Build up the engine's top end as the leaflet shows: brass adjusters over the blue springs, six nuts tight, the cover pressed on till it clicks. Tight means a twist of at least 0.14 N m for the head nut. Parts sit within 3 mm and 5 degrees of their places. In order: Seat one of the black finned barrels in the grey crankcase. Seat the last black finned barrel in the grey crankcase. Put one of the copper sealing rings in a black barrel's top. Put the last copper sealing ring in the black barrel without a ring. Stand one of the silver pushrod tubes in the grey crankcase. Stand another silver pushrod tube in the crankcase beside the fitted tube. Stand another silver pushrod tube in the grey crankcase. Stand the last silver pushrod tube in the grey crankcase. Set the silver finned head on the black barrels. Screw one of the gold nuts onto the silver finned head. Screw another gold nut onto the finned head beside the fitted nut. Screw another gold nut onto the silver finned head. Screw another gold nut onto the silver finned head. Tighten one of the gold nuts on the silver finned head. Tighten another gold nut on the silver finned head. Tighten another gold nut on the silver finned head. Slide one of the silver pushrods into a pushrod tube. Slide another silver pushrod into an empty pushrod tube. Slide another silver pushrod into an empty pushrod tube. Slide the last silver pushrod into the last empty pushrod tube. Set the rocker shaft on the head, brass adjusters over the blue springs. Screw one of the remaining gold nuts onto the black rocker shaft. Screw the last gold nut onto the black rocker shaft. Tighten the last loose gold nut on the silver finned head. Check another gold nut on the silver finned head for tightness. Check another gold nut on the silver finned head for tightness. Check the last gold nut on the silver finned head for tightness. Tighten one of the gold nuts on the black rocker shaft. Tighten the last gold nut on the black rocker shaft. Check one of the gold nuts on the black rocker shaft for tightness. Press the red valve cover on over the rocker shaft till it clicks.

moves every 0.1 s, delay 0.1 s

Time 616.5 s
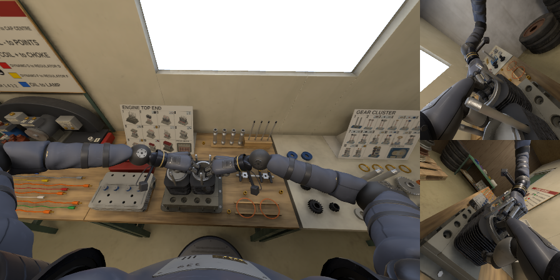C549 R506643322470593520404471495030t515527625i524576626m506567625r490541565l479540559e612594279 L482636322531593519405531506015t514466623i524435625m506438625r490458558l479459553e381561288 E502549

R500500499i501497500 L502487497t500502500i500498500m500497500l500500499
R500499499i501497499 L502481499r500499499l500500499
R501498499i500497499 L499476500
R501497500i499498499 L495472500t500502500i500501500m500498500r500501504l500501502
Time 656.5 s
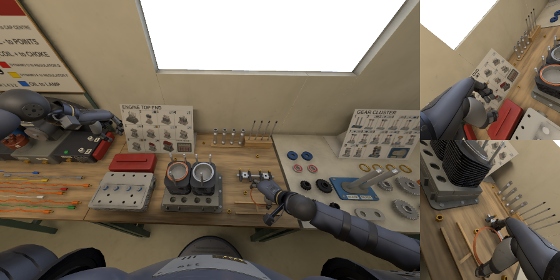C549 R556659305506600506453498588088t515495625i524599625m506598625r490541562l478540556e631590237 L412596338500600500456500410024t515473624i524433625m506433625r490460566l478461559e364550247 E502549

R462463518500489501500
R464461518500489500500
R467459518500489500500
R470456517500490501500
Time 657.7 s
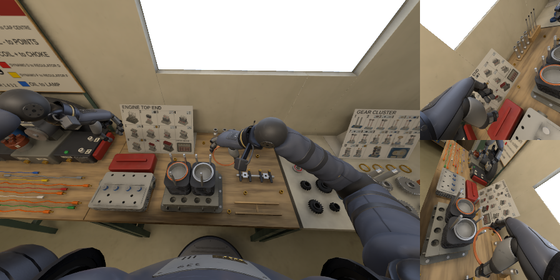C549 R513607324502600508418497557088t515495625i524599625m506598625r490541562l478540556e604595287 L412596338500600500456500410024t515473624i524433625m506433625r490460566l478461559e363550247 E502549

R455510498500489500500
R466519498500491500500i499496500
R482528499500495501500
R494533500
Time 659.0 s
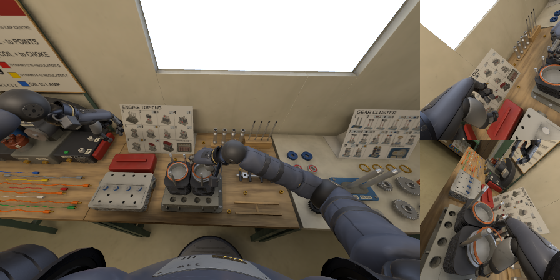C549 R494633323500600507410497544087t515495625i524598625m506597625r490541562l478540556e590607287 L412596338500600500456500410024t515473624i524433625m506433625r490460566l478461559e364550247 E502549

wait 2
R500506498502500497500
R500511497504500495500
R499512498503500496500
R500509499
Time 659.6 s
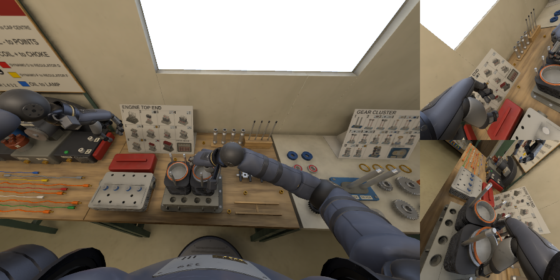C549 R494636323504599510410499544087t515495625i524598625m506597625r490541562l478540556e589607287 L412596338500600500456500410024t515473624i524433625m506433625r490460566l478461559e363550247 E502549

R501507499
hold
hold
hold
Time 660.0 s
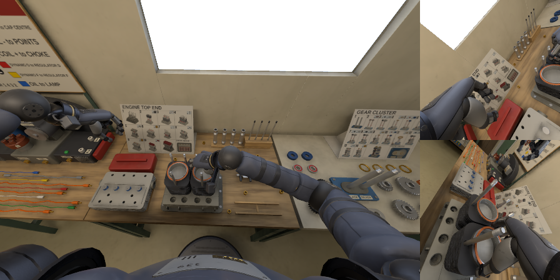C549 R494638323505599511410500544089t515495624i524599624m506600625r490541562l478540556e589608286 L412596338500600500456500410024t515473624i524433625m506433625r490460566l478461559e364550247 E502549

Rt499503500i500497501
Rt500501500i500499500m500499500
Rt500499500i500501500m500501500
Rt500498500i500502500m500502500
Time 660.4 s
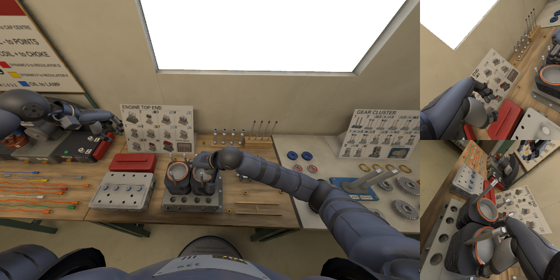C549 R494638323505599511410500544090t515495624i524600624m506600625r490541562l478540556e589608286 L412596338500600500456500410024t515473624i524433625m506433625r490460566l478461559e364550247 E502549

Rt500496500i500503500m500503500
Rt500496499i500504500m500504500
Rm500504500r500500502l500500501
Ri500502500m500501500l500499502
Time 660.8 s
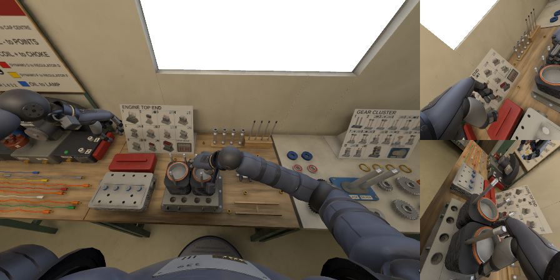C549 R495638323506599511410500544096t515490624i524605624m506604625r490541562l478540556e589608286 L412596338500600500456500410024t515473624i524433625m506433625r490460566l478461559e364550247 E502549

Rr500500502l501499503
Ri500499500r500500502
Rt501500500r500500502
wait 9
R500487500
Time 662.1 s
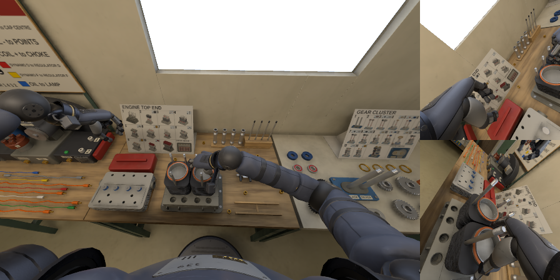C549 R495638323506599511410500544096t516489623i524605624m506605625r490540566l479539559e589608286 L412596338500600500456500410024t515473624i524433625m506433625r490460566l478461559e364550247 E502549

R500473500
R500465500
R500463500e497484517
R500462500
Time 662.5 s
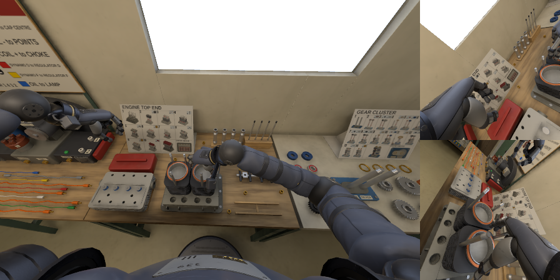C549 R494629323505599511410500544096t516489623i524605624m506605625r490540566l479539559e588605289 L412596338500600500456500410024t515473624i524433625m506433625r490460566l478461559e364550247 E502549

R500461500
R500460500
R500460500
R500464500
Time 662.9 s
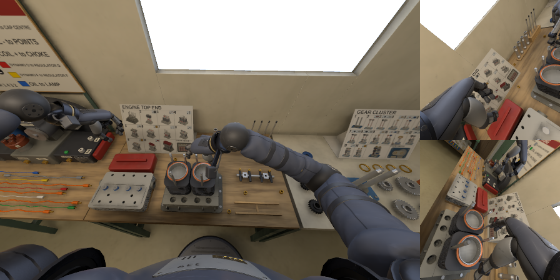C549 R494612323505599511410500544096t516489623i524605624m506605625r490540566l479539559e586598297 L412596338500600500456500410024t515473624i524433625m506433625r490460566l478461559e364550247 E502549

R500471500
R500483500
hold
hold
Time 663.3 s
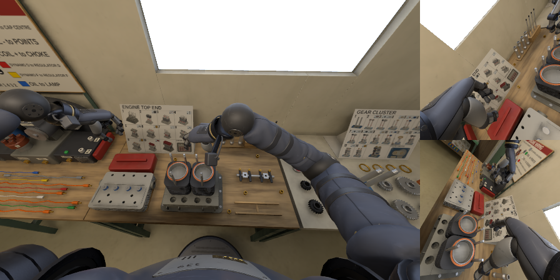C549 R494600323505599511410500544096t516489623i524605624m506605625r490540566l479539559e583591302 L412596338500600500456500410024t515473624i524433625m506433625r490460566l478461559e364550247 E502549

hold
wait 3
R501500501
hold
hold
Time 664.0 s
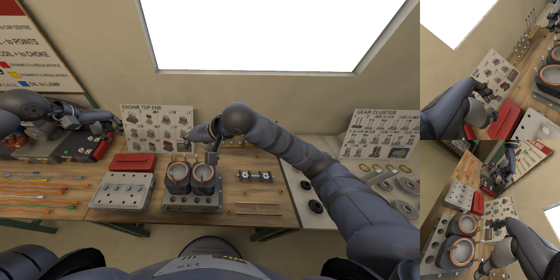C549 R495600323506599511410500544096t516489623i524605624m506605625r490540566l479539559e583591302 L412596338500600500456500410024t515473624i524433625m506433625r490460566l478461559e364550247 E502549

hold
B496500500
B484500500
B472500500
B468500500
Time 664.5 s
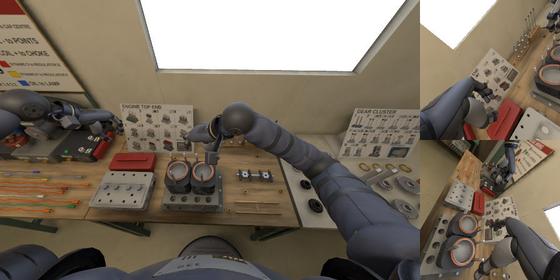C550 R495600322506599510410500544096t516489623i524605624m506605625r490540566l479539559e583591300 L412597338500600499456499410024t515473624i524433625m506433625r490460566l478461559e364550245 E502549

R500497493 B475500500
hold
hold
hold
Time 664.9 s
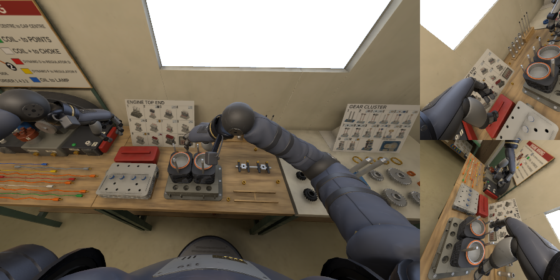C549 R495599324506599512410500544096t516489623i524605624m506605625r490540566l479539559e583592306 L412595339500600501456501410024t515473624i524433625m506433625r490460566l478461559e364551250 E502549

hold
hold
hold
hold
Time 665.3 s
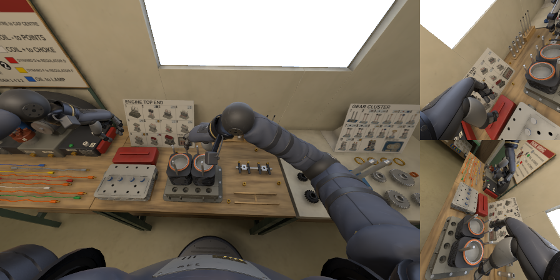C550 R495600323506599511410500544096t516489623i524605624m506605625r490540566l479539559e583591301 L412596338500600500456500410024t515473624i524433625m506433625r490460566l478461559e364550246 E502549

hold
hold
hold
R503506512503500499500t499502501i500497502m500497501
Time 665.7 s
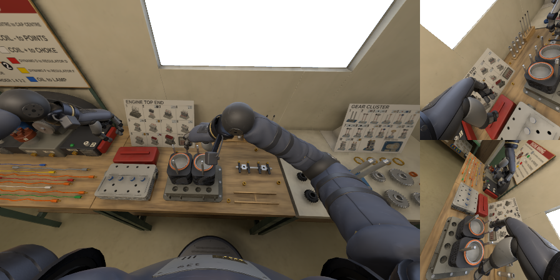C550 R495600323506599511410500544096t516489623i524605624m506605625r490540566l479539559e583591301 L412596338500600500456500410024t515473624i524433625m506433625r490460566l478461559e364550246 E502549

R505512525505499498500t499505501i500495501m500495500
R506516533506499497500t500505501i500494501m500498500
R506518536506499497500t500503501m500499500r500500498l500500498
R507518536506499498500t500501500i500499500m500499500r500500501l500500501
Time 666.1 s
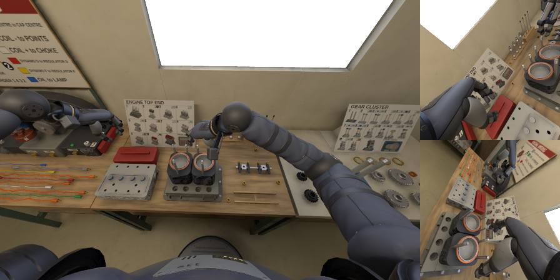C549 R496604333508598517410500543090t515495625i524599625m506601625r490540566l479539559e585592302 L412596339500600500456500410024t515473624i524433625m506433625r490460566l478461559e364550247 E502549

R507517535507499498500t500503500i500499500m500497500r500500499l500500499
R506516534507499497500t500501499i500497500m500497500r500500501l500500501
R506516534507500497500t500503499i500495500m500495500
R506516535507500498500t500504500i500496500m500495500
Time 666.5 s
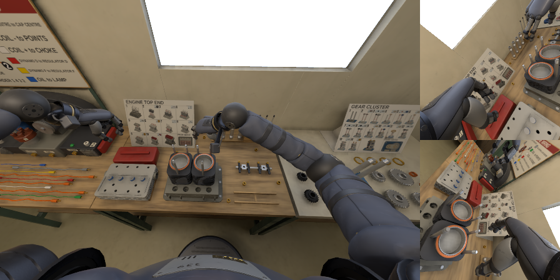C549 R499611346511596525409500542086t515497625i524597626m506599625r490540565l479539559e586592301 L412596338500600500456500410024t515473624i524433625m506433625r490460566l478461559e364550247 E502549

R507517535507499498500t500505500i500496500m500495500
R507517535506499497500t500506500i500496500m500495500
R506517534507499497500i500496500m500495500
R506516534507499498500t500505500i500496500m500495500
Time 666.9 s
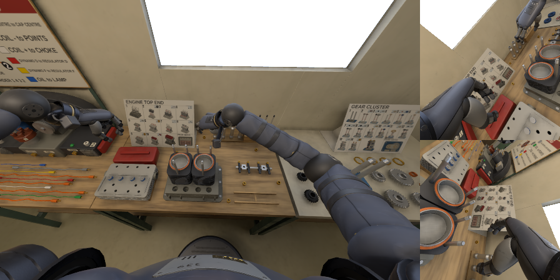C549 R502619364516593535409500541074t515503624i524591626m506592625r490540566l479539560e584592301 L412596338500600500456500410024t515473624i524433625m506433625r490460566l478461559e364550246 E502549

R506517534507499498500t500505500i500495500m500495500
R506517535507499498500t500505500i500495500m500495500
R506517535507499497500t500505500i500495500m500495500
R506517535507499497500t500504500i500495500m500495500
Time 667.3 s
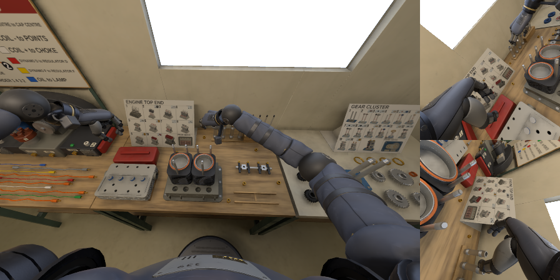C549 R505626379518588544408500539061t515509624i524585625m506586625r490540566l479539560e581592302 L412596338500600500456500410024t515473624i524433625m506433625r490460566l478461559e364550247 E502549

R506517534506499498500t500504500i500495500m500495500
R506516534506499498500t500504500i500495500m500495500
R506516535507500497500t500504500i500495500m500495500
R506517535507500497500t500504500i500495500m500495500
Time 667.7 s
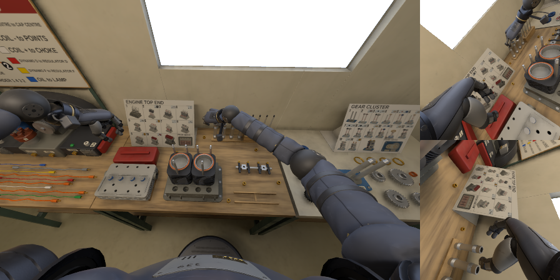C549 R508634395521583551408500538050t515514624i524578626m506579625r490540566l479539560e574592304 L412596338500600500456500410024t515473624i524433625m506433625r490460566l478461559e364550247 E502549

R505517533507499498500t500504500i500496500m500495500
R504517524505499499500t500504500i500497500
R502516513503499499500t500501500i500499500m501500500
R501510505t500503500i500497500m500499500r500500499l500500499
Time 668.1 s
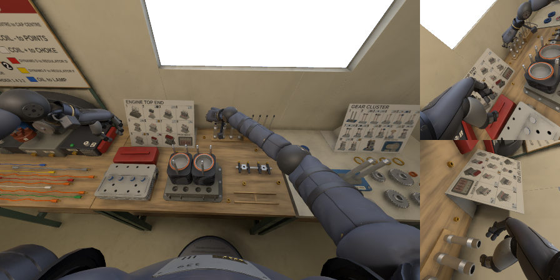C549 R510641408524578558407500538039t515519624i524573626m506573625r490540566l479539560e564590307 L412596338500600500456500410024t515473624i524433625m506433625r490460566l478461559e364550246 E502549

Rt500502500i500499500m500499500r500500501l501500500
Rt500503500i500498500m500498500r500500499l501500499
Rt500501500i500501500m501500500r500500501l500500501
Rm500501500
Rt500499500
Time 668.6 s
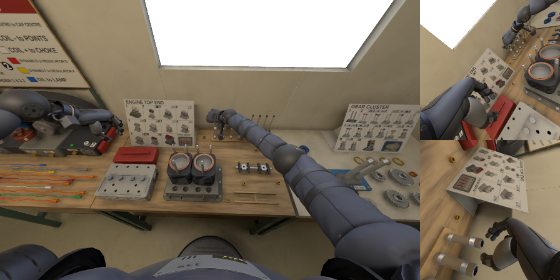C549 R510643410524577560407500537035t515522624i524571626m507572625r490540566l479539559e561590307 L412596338500600500456500410024t515473624i524433625m506433625r490460566l478461559e364550247 E502549

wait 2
Rm500499500
R500501500
R499508500
R499516500
R499519500
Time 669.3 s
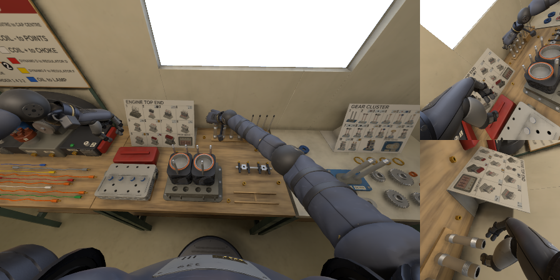C549 R510646410524577559407500537036t515521624i524572626m506572625r490540566l478539560e560590307 L412596338500600500456500410024t515473624i524433625m506433625r490460566l478461559e364550247 E502549

R500516500
R500509499
hold
hold
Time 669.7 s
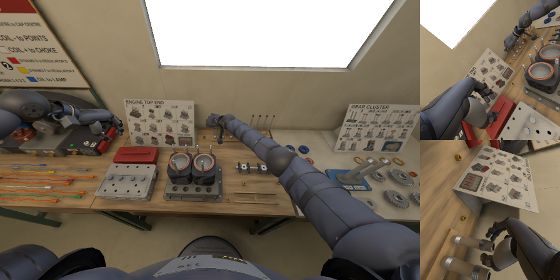C549 R510651410524577560407500537036t515521624i524572626m506572625r490540566l478539560e557591306 L412596338500600500456500410024t515473624i524433625m506433625r490460566l478461559e364550247 E502549

Rt500504500i500495500m500496500
Rt500505500m500495500
Rt500505500i500494500m500495500
R500500500t500504500i500494500m500495500
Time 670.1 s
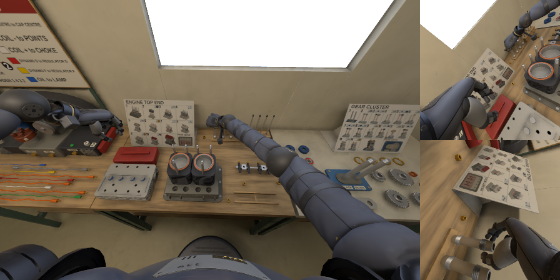C549 R510651410524577560407500537028t515525624i524568626m506568625r490540566l478539560e557591306 L412596338500600500456500410024t515473624i524433625m506433625r490460566l478461559e364550247 E502549

Rt500504500i500494500m500495500
R500500500t500504500i500494500m500495500
Rt500499500i500499500m500495500
Rm500495500
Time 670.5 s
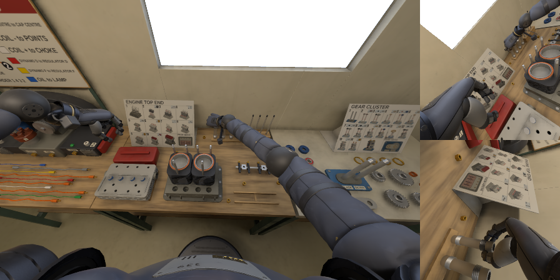C549 R510651410524577560407500537020t515527625i524563626m506562625r490540566l478539560e557591306 L412596338500600500456500410024t515473624i524433625m506433625r490460566l478461559e364550247 E502549

Rt500504499i500496499m500499500
Rt500511498i499494499m500499499r500500498l501500498
Rt501513497i499493498m500498498r500500497l501500497
Rm500497498r500500497
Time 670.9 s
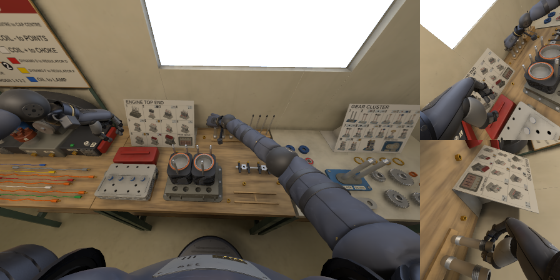C549 R510651410524577560407500537019t515528625i524562626m506561626r490540565l479539559e557591306 L412596338500600500456500410024t515473624i524433625m506433625r490460566l478461559e364550247 E502549

Ri499492498m500496498r500500497l501500497
Rr500500497
Rt501511497r500500497l500500498
Rm500495498r500500497l500500498
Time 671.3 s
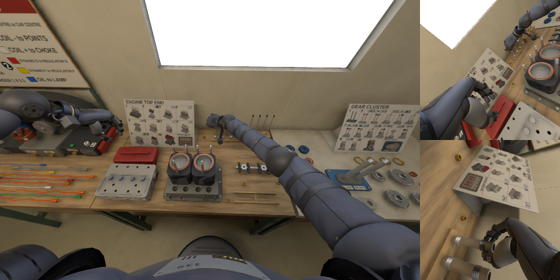C549 R510651410524577560407500537018t515528624i525561626m506561625r490540561l479539555e557591306 L412596338500600500456500410024t515473624i524433625m506433625r490460566l478461559e364550247 E502549

Rt501512497i498492497l500500498
R500498500r500501497l500501498
R500489500t502513497l500501498
R501479499
R505475491500499500500r499501499l500501499
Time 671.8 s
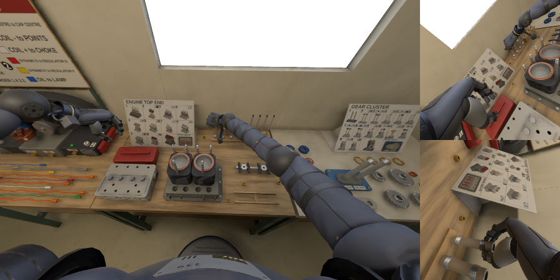C549 R510648410524577560407500537018t515528624i524561626m507561625r490541558l479540552e558591306 L412596338500600500456500410024t515473624i524433625m506433625r490460566l478461559e364550246 E502549

R510476481500498500500t502514496i499491497e542502495
R517478468500496500500m499495498r500501499l500501499
R522479457499494501500i498491497r500501499
R523482451499493501500
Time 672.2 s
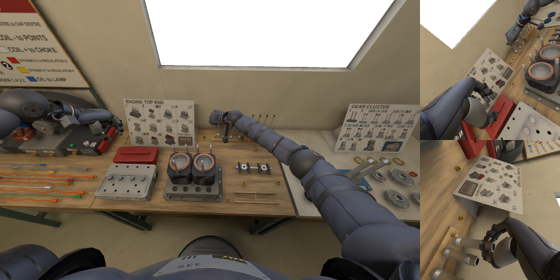C549 R515638400521576561406500533017t515529624i525561626m506561625r490542556l478541551e575592304 L412596338500600500456500410024t515473624i524433625m506433625r490460566l478461559e364550246 E502549

R521483449499493500500
R517486448499493500500
R514489447499493500500
R510493445498493500500
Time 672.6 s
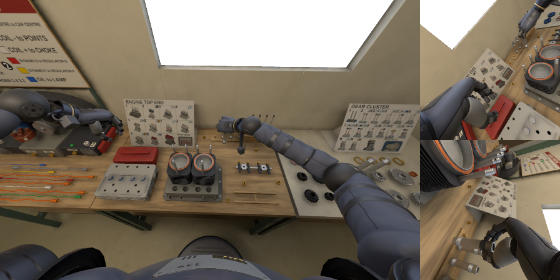C549 R523631378515577562403500523017t515528624i524562626m506560625r490542556l478542551e597593293 L412596338500600500456500410024t515473624i524433625m506433625r490460566l478461559e364550247 E502549

R507495445498493500500
R504498444499493500500
R501501443499493500500
R499502443498492500500
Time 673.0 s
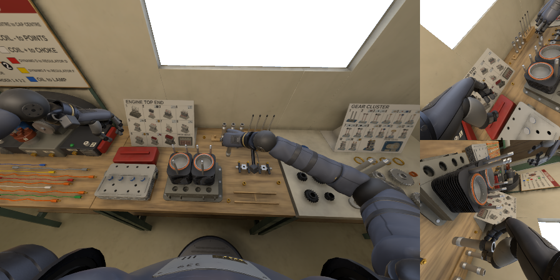C549 R526630354508577563401500513017t515528624i524562626m506560625r490542556l478542551e611593281 L412596338500600500456500410024t515473624i524433625m506433625r490460566l478461559e363550247 E502549

R498503444498492500500
R498503444499493500500
R497503444499493500500
R490502447499493500500
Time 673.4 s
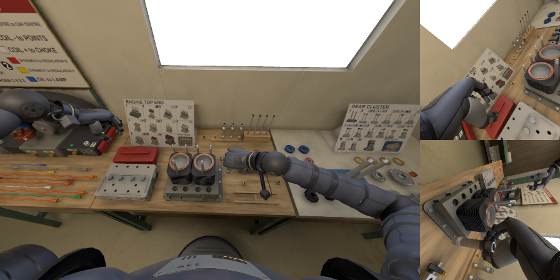C549 R525631330502578562400500502017t515528624i524562626m506560625r490542556l478542551e620593270 L412596338500600500456500410024t515473624i524433625m506433625r490460566l478461559e364550247 E502549

R479502453499493500500
R464501467499494500500
R452500483499496500500
R445500494499497500500
